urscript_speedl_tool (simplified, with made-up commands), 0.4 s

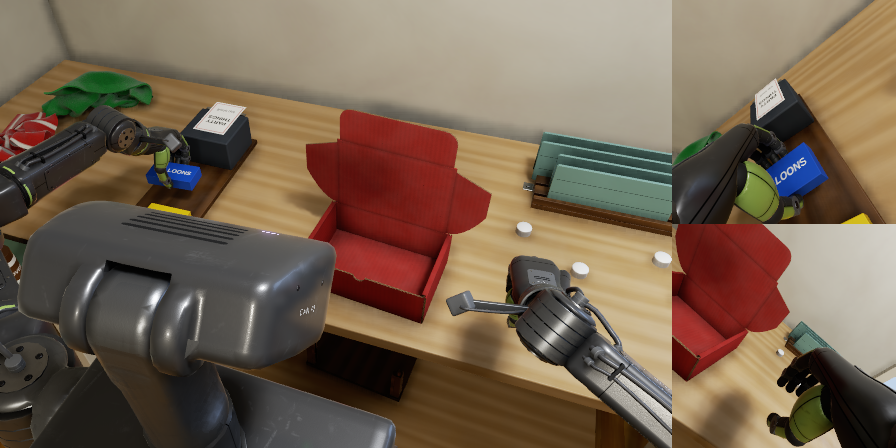R 249 673 501, 7 96 26, 23 -26 94, 35, tips 15 22 124, 21 71 125, 4 72 125, -12 72 121, -28 74 109. L -347 743 900, 2 100 7, -28 7 -96, 45, tips 15 -16 124, 21 -76 125, 4 -76 125, -12 -76 122, -27 -74 109. Base. Camera 1618, -1 71 71, 100 2 0

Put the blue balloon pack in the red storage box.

right: speedl(in_tool([0.000, 0.000, 0.000, 0.00, 0.00, 0.00]), a=5)
right: rq_move(163)
right: set_thumb([0.000, 0.000, 0.000])
right: set_index([0.000, 0.000, 0.000])
right: set_middle([0.000, 0.000, 0.000])
right: set_ring([0.000, 0.000, 0.000])
right: set_little([0.000, 0.000, 0.000])
left: speedl(in_tool([-0.008, 0.005, -0.040, 0.00, 0.00, 0.00]), a=5)
left: rq_move(174)
left: set_thumb([0.000, 0.000, 0.000])
left: set_index([0.000, 0.000, 0.000])
left: set_middle([0.000, 0.000, 0.000])
left: set_ring([0.000, 0.000, 0.000])
left: set_little([0.000, 0.000, 0.000])
set_base([0.000, 0.000, 0.000])
